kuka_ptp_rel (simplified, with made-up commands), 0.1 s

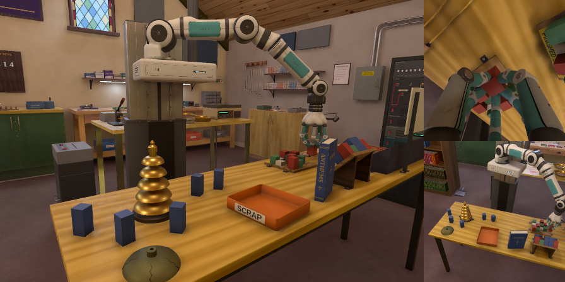R joints -66 78 53 0 49 145, 337 629 824, 0 0 -100, 20 -98 0, 27, tips 0 -24 147, 21 -7 146, 10 17 145, -9 18 146, -21 -7 147. Torso joints 813. Camera 1189 -279 1055, -89 41 -19, 42 91 2

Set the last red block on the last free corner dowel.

PTP_REL {A1 0.14, A2 0.15, A3 -0.04, A4 0.61, A5 -0.26, A6 -0.49}
GRIP(11.0)
